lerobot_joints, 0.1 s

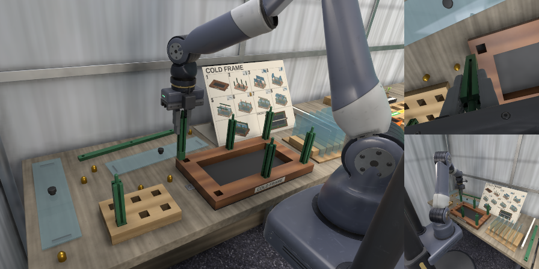R joints -29 35 82 1 63 29, 471 227 152, 0 1 -100, -1 -100 -1, 19. Torso joints 535. Base. Camera -154 569 504, 74 -49 -46, -53 -85 6
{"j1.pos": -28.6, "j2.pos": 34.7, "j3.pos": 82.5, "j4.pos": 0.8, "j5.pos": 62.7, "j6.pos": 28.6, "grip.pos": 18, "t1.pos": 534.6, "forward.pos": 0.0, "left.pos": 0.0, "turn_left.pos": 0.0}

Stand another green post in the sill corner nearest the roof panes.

{"j1.pos": -26.0, "j2.pos": 35.0, "j3.pos": 83.3, "j4.pos": 0.4, "j5.pos": 61.6, "j6.pos": 26.2, "grip.pos": 0, "t1.pos": 534.7, "forward.pos": 0.0, "left.pos": 0.1, "turn_left.pos": 0.0}
